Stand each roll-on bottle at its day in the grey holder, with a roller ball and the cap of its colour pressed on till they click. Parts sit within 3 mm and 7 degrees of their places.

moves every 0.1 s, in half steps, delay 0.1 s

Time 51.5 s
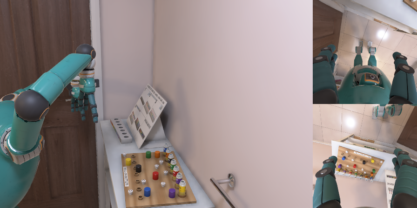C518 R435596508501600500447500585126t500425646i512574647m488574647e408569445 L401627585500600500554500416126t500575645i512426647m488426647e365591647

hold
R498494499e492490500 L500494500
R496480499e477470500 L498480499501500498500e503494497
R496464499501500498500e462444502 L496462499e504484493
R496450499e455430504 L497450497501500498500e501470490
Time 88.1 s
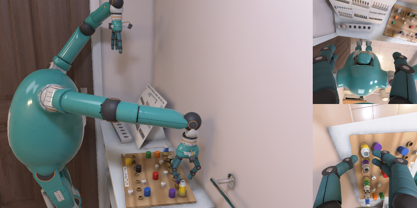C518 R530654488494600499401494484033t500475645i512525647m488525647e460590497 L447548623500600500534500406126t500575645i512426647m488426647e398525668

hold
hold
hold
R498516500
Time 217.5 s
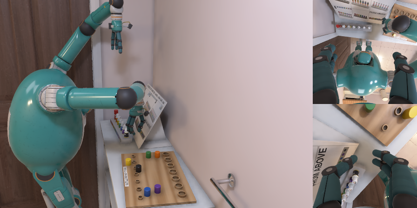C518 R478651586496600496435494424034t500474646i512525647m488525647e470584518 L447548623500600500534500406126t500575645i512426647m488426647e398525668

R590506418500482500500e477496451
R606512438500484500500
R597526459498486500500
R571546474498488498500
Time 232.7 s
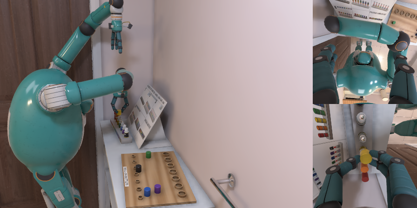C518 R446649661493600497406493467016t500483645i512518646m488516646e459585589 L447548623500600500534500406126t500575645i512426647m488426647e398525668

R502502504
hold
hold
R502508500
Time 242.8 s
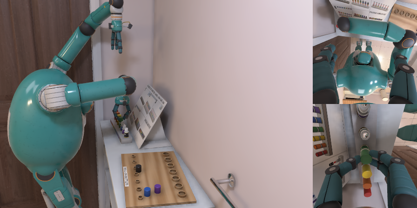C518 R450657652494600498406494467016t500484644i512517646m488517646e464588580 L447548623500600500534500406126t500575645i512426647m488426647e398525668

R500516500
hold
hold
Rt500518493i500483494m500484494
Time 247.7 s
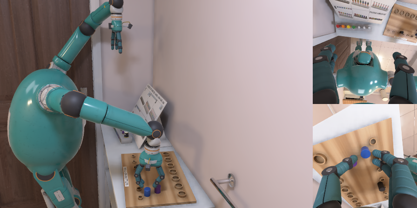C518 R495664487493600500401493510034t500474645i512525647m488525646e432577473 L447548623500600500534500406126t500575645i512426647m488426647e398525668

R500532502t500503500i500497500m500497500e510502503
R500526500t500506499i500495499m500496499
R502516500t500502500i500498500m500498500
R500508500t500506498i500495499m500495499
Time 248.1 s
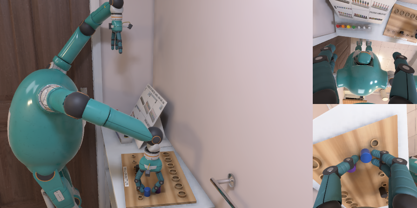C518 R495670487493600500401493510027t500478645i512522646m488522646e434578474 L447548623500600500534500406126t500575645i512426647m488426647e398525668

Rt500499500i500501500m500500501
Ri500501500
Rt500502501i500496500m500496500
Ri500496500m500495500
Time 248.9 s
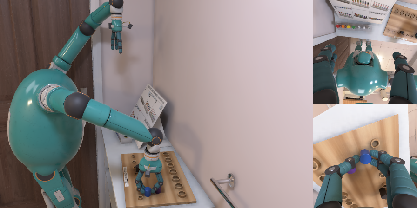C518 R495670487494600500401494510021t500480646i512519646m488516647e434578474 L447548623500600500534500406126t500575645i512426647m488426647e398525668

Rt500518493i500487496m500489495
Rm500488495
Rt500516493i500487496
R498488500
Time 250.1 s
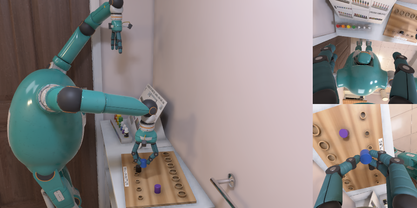C518 R489648509494600500400494504017t500483645i512517646m488516646e429573473 L447548623500600500534500406126t500575645i512426647m488426647e398525668

R463500627502490502500
R463500627502490500500e556504537
R463500627500488500500
R463498627500488500500
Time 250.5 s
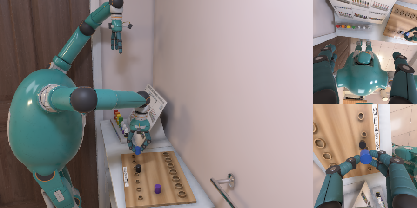C518 R482648536494600499400494496016t500483645i512517646m488516646e439574479 L447548623500600500534500406126t500575645i512426647m488426647e398525668

R463500627502488502500
R465500625502488502500
R465500625502488500500e572508589
R465500627500488500500e569506601
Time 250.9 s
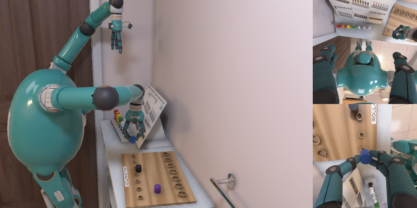C518 R473648568494600499401494486016t500483645i512517646m488516646e458577498 L447548623500600500534500406126t500575645i512426647m488426647e398525668

R463500627500488500500e562508610
R465500627502488500500e553508617
R465500625502488500500
R463500625500490500500
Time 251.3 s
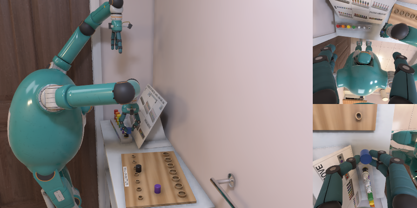C518 R467648592494600498403494478016t500483645i512517646m488516646e468578516 L447548623500600500534500406126t500575645i512426647m488426647e398525668

R465498627500490500500
R465500627502492500500
R465500625502492498500
R469502615502492498500
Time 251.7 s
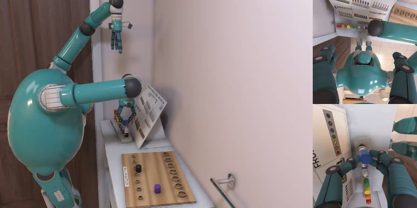C518 R459648619494600498404493471016t500483645i512517646m488516646e473580544 L447548623500600500534500406126t500575645i512426647m488426647e398525668

R472504599502492500500
R479508574
R487510547
R493508523
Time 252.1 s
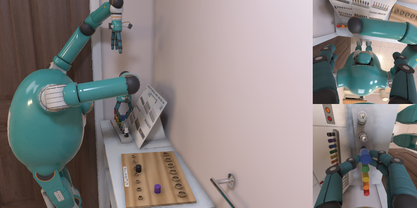C518 R454649639494600498406493467016t500483645i512517646m488516646e469583568 L447548623500600500534500406126t500575645i512426647m488426647e398525668

hold
R500502500
hold
hold
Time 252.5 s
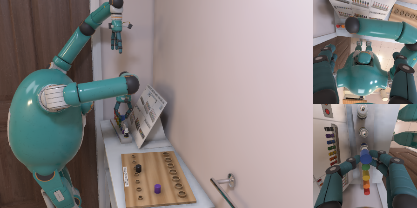C518 R453650640494600498406494467016t500483645i512517646m488516646e469583569 L447548623500600500534500406126t500575645i512426647m488426647e398525668

hold
R500508500i500481492
R502518498
R502522498
R500524500
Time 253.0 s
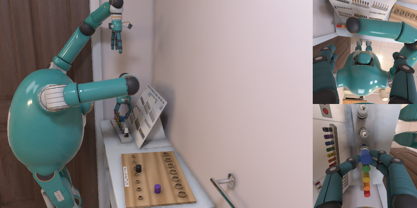C518 R454652640494600498406494467016t500483645i512517646m488516646e469584569 L447548623500600500534500406126t500575645i512426647m488426647e398525668

R500526502
R500526500
R500522500
R500518500
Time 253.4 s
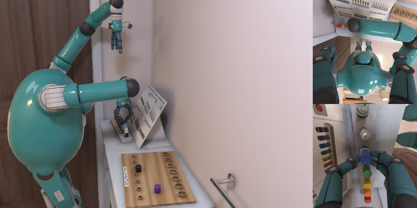C518 R454658640494600498406494467016t500483645i512517646m488515646e469588569 L447548623500600500534500406126t500575645i512426647m488426647e398525668

R500516500
R500516498
R502516498
hold
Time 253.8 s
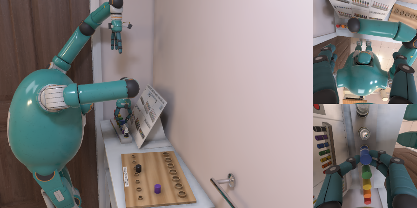C518 R453658641494600499406494467016t500483645i512517646m488515646e469588569 L447548623500600500534500406126t500575645i512426647m488426647e398525668

hold
R502510498t500517493i500487496m500487496
R502504498t500506498i500495499m500495499
R502502498t500499500i500501500m500501500
R502502498t500498500i500502500m500502500
R500500498t500497500i500503500m500503500
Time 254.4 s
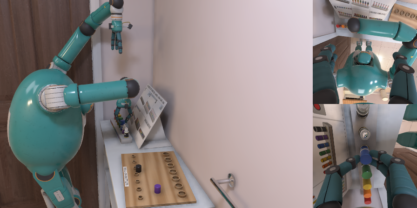C518 R454658640494600498406494467018t500482645i512518646m488517646e469588569 L447548623500600500534500406126t500575645i512426647m488426647e398525668

R500496498t500496500i500503500m500503500
R502480496t500494500i500505500m500507500
R505468489m500505500
R515468455m500504500
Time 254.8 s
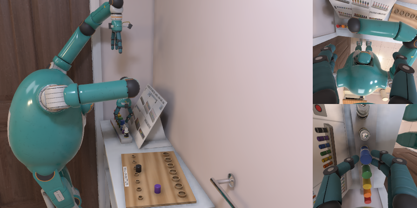C518 R454657640494600498406494467027t500477645i512522646m488521646e469587569 L447548623500600500534500406126t500575645i512426647m488426647e398525668

R527474421e517474419
R538486394
R542496384
R542502380
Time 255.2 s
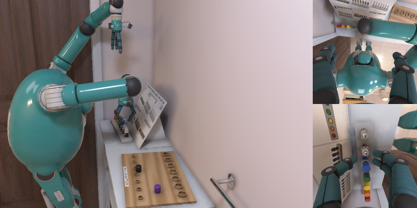C518 R460651622494600499406494467033t500474645i512525646m488525647e473582546 L447548623500600500534500406126t500575645i512426647m488426647e398525668

R544500380
R544500380
R542500380
R542502380e464488391
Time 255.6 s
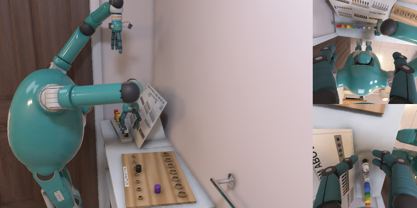C518 R469651596494600499406494467033t500474645i512525646m488525647e470581520 L447548623500600500534500406126t500575645i512426647m488426647e398525668

R542500382
R542500382
R544502382
R544502382
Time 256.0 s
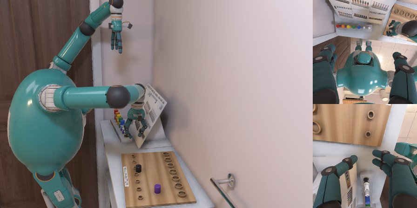C518 R477651573494600498406494467033t500474645i512525646m488525647e462579503 L447548623500600500534500406126t500575645i512426647m488426647e398525668

R544500382
R544500382
R544500382
R544502380
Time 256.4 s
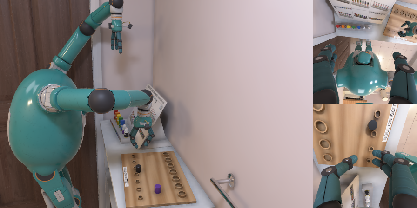C518 R486651547494600498406494467033t500474645i512525646m488525647e450578487 L447548623500600500534500406126t500575645i512426647m488426647e398525668

R544502380e458488467
R544502380e465486476
R546502382e472496481
R546510384e482504486
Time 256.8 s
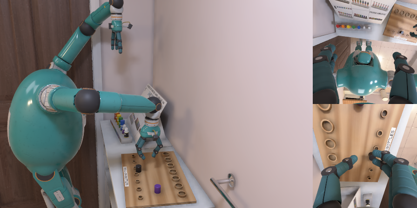C518 R495651520494600498406493467033t500474645i512525646m488525647e441576480 L447548623500600500534500406126t500575645i512426647m488426647e398525668

R541524388e493508493
R533536409
R524542434500500498500
R512542465
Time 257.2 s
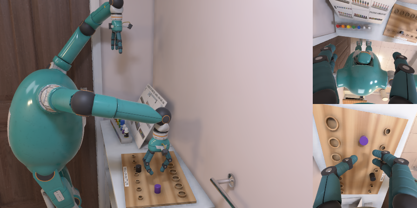C518 R504655497494600498406493467033t500474645i512525646m488525647e439577478 L447548623500600500534500406126t500575645i512426647m488426647e398525668

R506532485
R502518498
R500506500
hold
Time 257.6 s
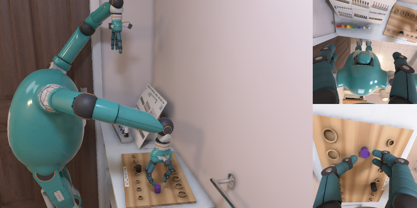C518 R506662492494600498406494467033t500474645i512525646m488525647e440580478 L447548623500600500534500406126t500575645i512426647m488426647e398525668

hold
R500510502
R498522504
R498532504
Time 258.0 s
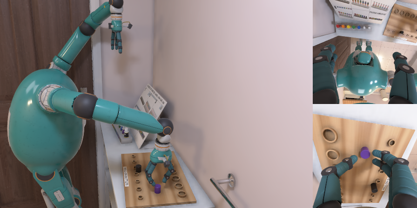C518 R506664492494600498406494467033t500474645i512525646m488525647e441580478 L447548623500600500534500406126t500575645i512426647m488426647e398525668

R500532502t500502500i500497500m500497500
R500524500t500504499i500497499m500496499
R500516500t500502500i500498500m500498500
Rt500505499i500496499m500495499
